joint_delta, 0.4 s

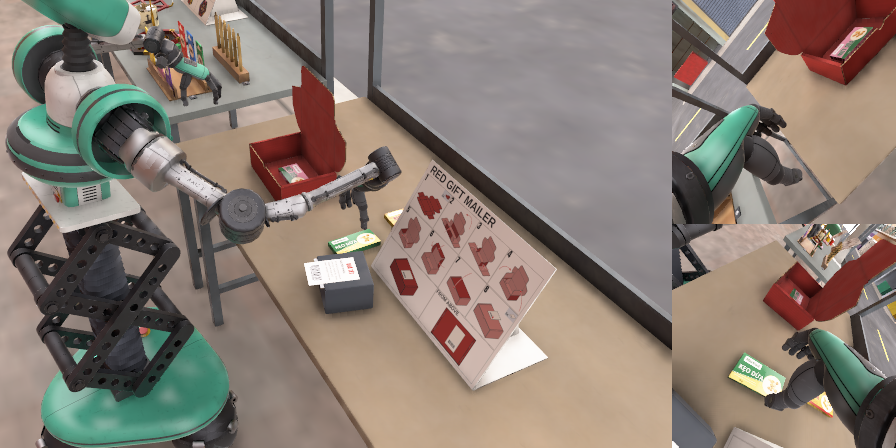R joints 43 56 -19 69 94 -96 -84, 492 -422 100, 0 -1 -100, 16 99 0, 78, tips 15 1 124, 21 93 126, 4 93 125, -13 93 122, -28 95 107. L joints 10 73 -6 128 67 -61 13, 443 261 138, 1 0 -100, -89 45 -1, 73, tips 15 -3 124, 21 -91 126, 4 -91 125, -13 -91 121, -28 -92 108. Torso joints 243. Base. Camera -358 -1480 1111, 48 63 -61, 80 -60 0

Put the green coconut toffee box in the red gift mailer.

R466480495468485539455501t500500500i500500500m500500500r500500500l500500500 L501499499500500499500501t500500500i500500500m500500500r500500500l500499500 B500500500
